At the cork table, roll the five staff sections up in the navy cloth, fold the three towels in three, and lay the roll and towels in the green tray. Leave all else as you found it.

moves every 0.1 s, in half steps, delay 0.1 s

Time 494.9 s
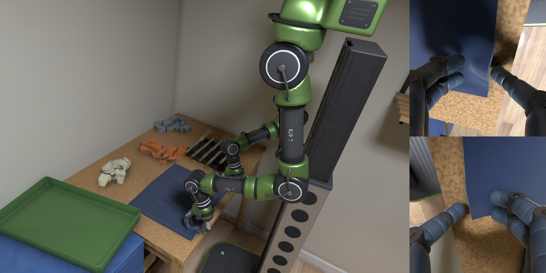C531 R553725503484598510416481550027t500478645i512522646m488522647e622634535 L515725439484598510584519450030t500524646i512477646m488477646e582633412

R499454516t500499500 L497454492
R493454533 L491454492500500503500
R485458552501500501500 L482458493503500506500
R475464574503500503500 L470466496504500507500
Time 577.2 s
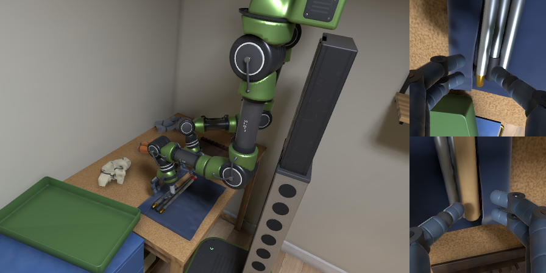C531 R501713518486599508415484550030t500476646i512523647m488523647e577638532 L474713473481598511584522450030t500524646i512478647m488477647e540638429

R451530530491500486500 L449530531493500487500
R468522519494500489500 L469522520493500490500
R484512510 L486512511496500493500
hold
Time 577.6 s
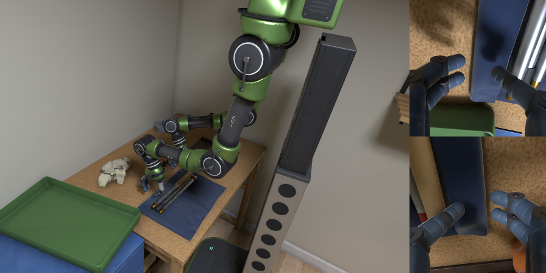C531 R490718524495600503414495551030t500476646i512523647m488523647e560635532 L464718479489599507585513449030t500524646i512478647m488477647e524636439

hold
hold
hold
hold
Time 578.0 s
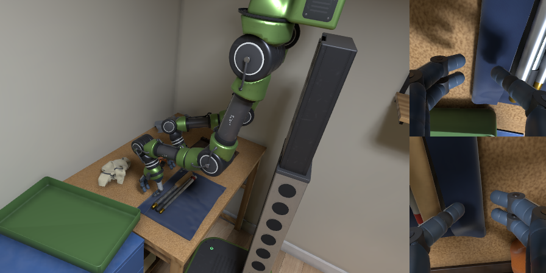C531 R490719524496600503414495551030t500476646i512523647m488523647e559635532 L464719480490599507585512449030t500524646i512478647m488477647e524636440

R501504499499500499500 L501504499497500497500
R503510500497500497500 L503508497496500493500
R504518499497500494500 L503518497491500489500
R504524499496500493500 L504524499490500484500
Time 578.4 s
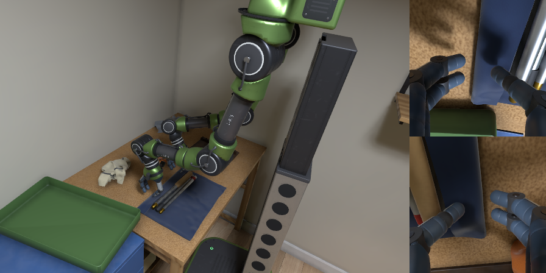C531 R490719524497600502414496551030t500476646i512523647m488523647e559635532 L464719479491599505586510449030t500524646i512478647m488477647e523636441

R503522497496500493500 L504524499490500484500
R504518499496500493500 L503516500493500487500
L503508500496500493500
hold
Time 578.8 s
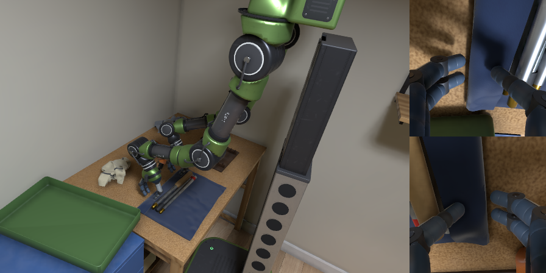C531 R490723524501600500414501551030t500476646i512523647m488523647e554634533 L464723479500600500586500449029t500524646i512478647m488477647e516634445

L504502499499500499500
hold
R503502500
hold
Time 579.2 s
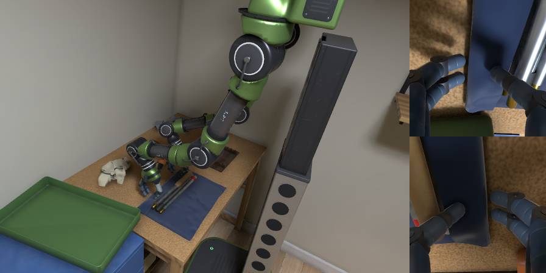C531 R490723524502600499414502551029t500476645i512523647m488523647e554634533 L464724479502600499586498449029t500524645i512478647m488477647e515634446

hold
R503506500 L501504499
R503510500 L501508499
Lt500502500
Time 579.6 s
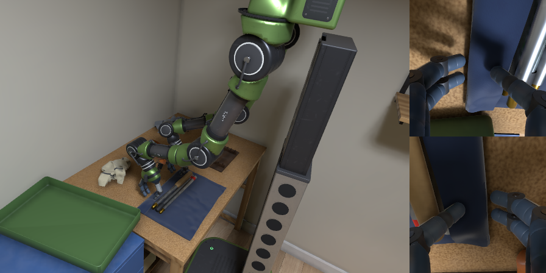C531 R490724524502600499414502551029t500476645i512523647m488523647e553634533 L464724479502600499586498449029t500523645i512478647m488477647e515634446

Rt500498501 L503508500
Rt500497501 Lt500503501
Rt500496501 Lt500503502
Rt500495501 Lt500504502
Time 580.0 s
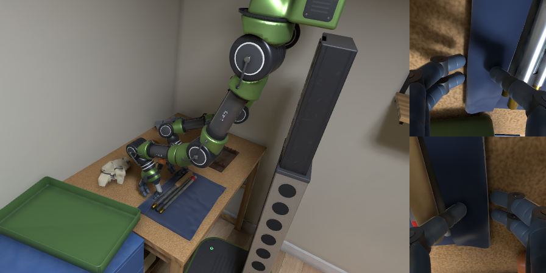C531 R490724524502600499414502551027t500478645i512523647m488523647e553633533 L464724479502600499586498449028t500523644i512478647m488477647e514633446

hold
hold
R504508499t500495502 L504510499t500505502
R504512499 L504514499
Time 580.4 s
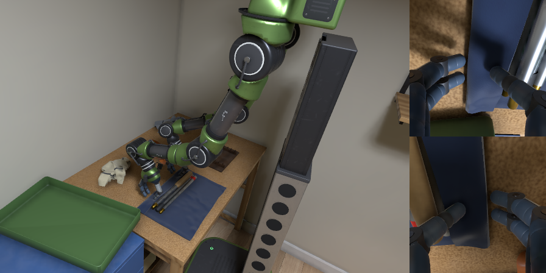C531 R490724524502600499414502551029t500477645i512523647m488523647e553633533 L464724479502600498586497449028t500523645i512478647m488477647e514633446

hold
L504514499
Rt500496501 Lt500506502
hold
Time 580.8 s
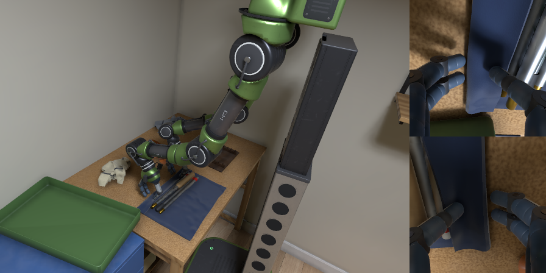C531 R491726524502600499414502551032t500474646i512523647m488523647e552633533 L464724479502600498586497449027t500522645i512478647m488477647e513633447

Rt500499500 Lt500504501
R503498500t500502499
Rt500503499 Lt500501500
Rt500503499 Lt500500499
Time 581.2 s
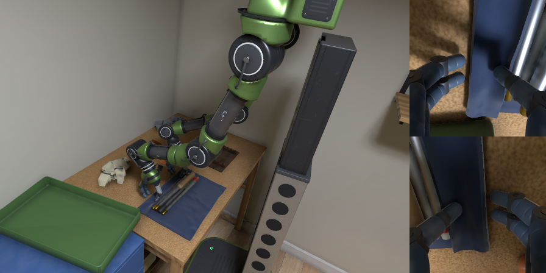C531 R491726524502600499414502551032t500474646i512523647m488523647e553633533 L464726479502600499586498449033t500528647i512478647m488477647e514633446

L501498499t500499499
Lt500498499
Lt500498500
Lt500498500
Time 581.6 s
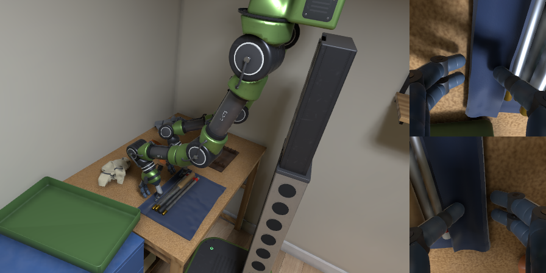C531 R491726524502600499414502551030t500476645i512523647m488523647e553633533 L464726479502600499586498449032t500527646i512478647m488477647e514633446

Lt500498500
hold
hold
R501504499 L503504500
R501508499 L503508500
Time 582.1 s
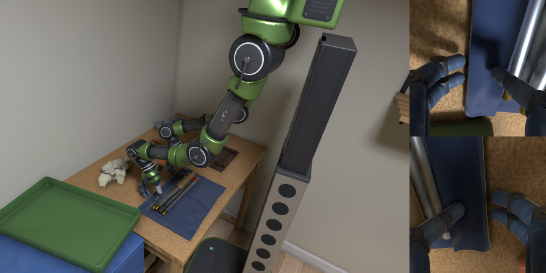C531 R491726524502600499414502551030t500476645i512523647m488523647e552633533 L464726479502600499586498449030t500524646i512478647m488477647e514633446

hold
hold
hold
hold
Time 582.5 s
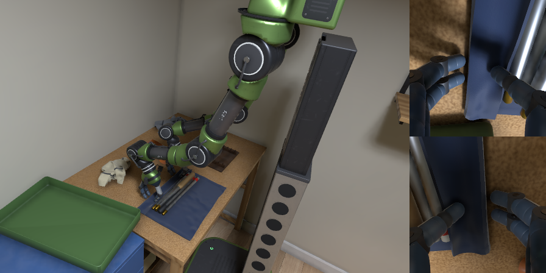C531 R490727524502600499414502551030t500476645i512523647m488523647e552633533 L464727479502600499586498449029t500524646i512478647m488477647e513633447

R500500503500500503500 L499498501503500503500
R496498504503500506500 L494498503503500506500
R489498509507500510500 L487498507507500510500
R482496510509500514500 L483496511507500513500t500500499
R475496514510500516500 L476496516510500516500
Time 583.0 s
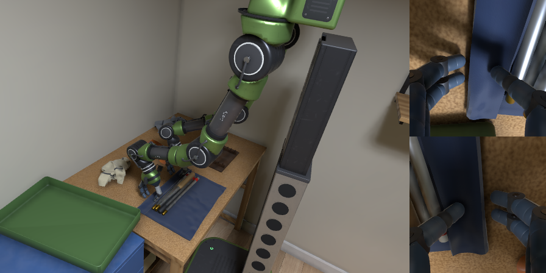C531 R489727524499600501414499551030t500476645i512523647m488523647e553633533 L463727480499600501586501449029t500524646i512478647m488477647e514633446

R470496519509500517500 L470494519509500517500
R468496521509500514500 L468496519509500514500
R466496523507500513500 L466496520507500513500
R465496521506500511500 L466498520506500511500t500500501
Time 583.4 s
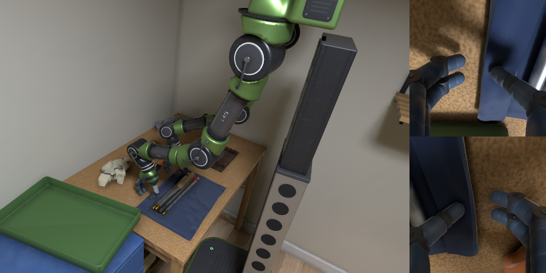C531 R484727527490599506414489550030t500476645i512523647m488523647e554634533 L458726483490599506585511449030t500524645i512478647m488477647e515634446

R466498520506500511500 L466498520506500511500
R466498520506500508500t500501500 L466498523506500508500
R466500520506502508500 L466498523506500508500
R466500520504500507500 L466500520504500507500
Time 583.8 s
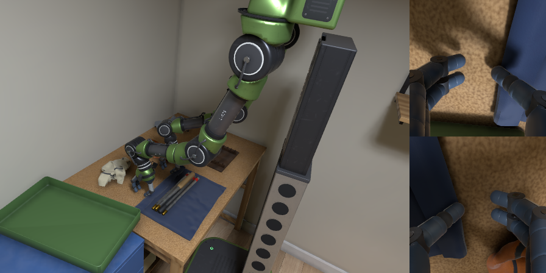C531 R478726531484598509415482550030t500476645i512523647m488523647e551633533 L452726486484598509584518450030t500524646i512478647m488477647e512633447

R468502521504500507500 L466500520503500506500
R469500520t500499500 L469500517503500506500
R475500517501500504500 L472500517
R479498513 L482500513
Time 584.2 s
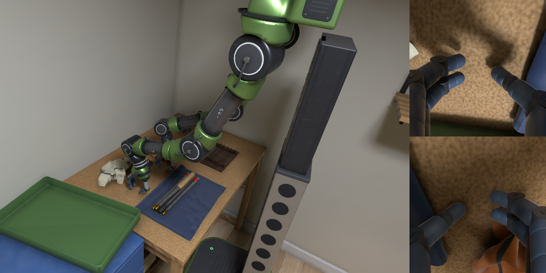C531 R472727535481597512416477550029t500476645i512523647m488523647e546631534 L446726490481597511584522450030t500524646i512478647m488477647e507631450

R489500509 L487498510501500501500
R493498504501500501500 L496498504
hold
hold
